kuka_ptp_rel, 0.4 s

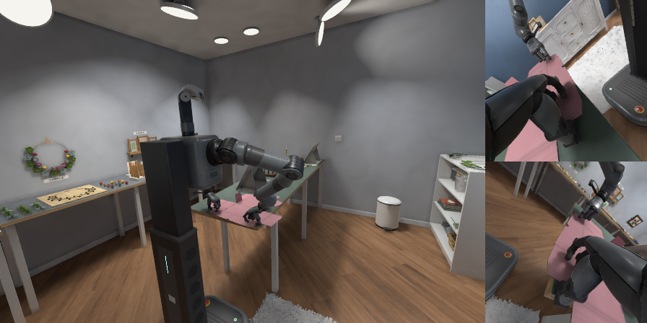R joints 33 72 -83 118 87 -17 -51, 352 -136 2, 3 8 -100, 12 99 8, 28, tips 18 15 108, 27 76 109, 6 44 75, -13 40 67. L joints 11 60 -45 109 90 -53 -72, 380 199 2, 0 -9 -100, 11 99 -9, 29, tips 18 -14 108, 27 -76 109, 6 -44 75, -13 -40 66. Torso joints 757. Base. Camera -655 -731 649, 82 53 -20, 53 -85 -4

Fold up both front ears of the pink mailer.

R: PTP_REL {A1 0.25, A2 1.75, A3 0.31, A4 2.24, A5 -1.18, A6 -0.21, A7 1.75}
R: GRIP(26.1)
R: SET_thumb({thumb_x -0.1, thumb_y 1.1, thumb_z 0.0})
L: PTP_REL {A1 -0.66, A2 1.54, A3 0.61, A4 3.06, A5 -0.71, A6 0.42, A7 2.15}
L: GRIP(25.6)
L: SET_thumb({thumb_x -0.1, thumb_y -2.0, thumb_z -0.6})
